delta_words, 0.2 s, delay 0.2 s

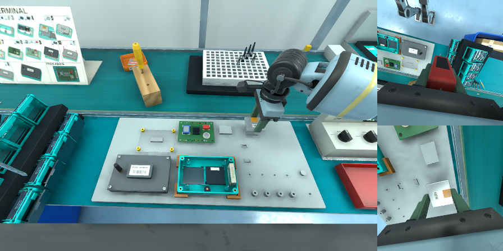R 230 446 336, -1 100 0, 5 0 100, 53. L -321 156 111, 1 100 -1, -100 1 0, 42. Base. Head 0 54. Camera 516, 0 81 58, 100 0 0

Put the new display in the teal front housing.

R left 57 up 17 near 44 tipaway 0 close 10 L up 1 close 9 B500500500
